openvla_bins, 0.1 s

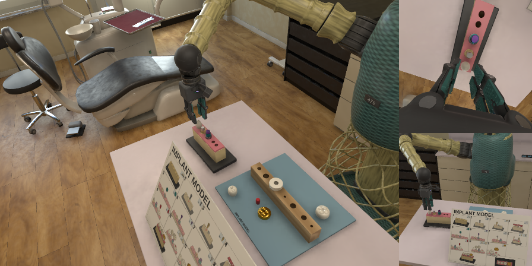R -9 -68 1058, 12 74 67, -86 42 -31, 32. Base. Camera 794, -12 -74 -66

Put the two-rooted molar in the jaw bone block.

128 128 128 128 128 128 72 128 128 128
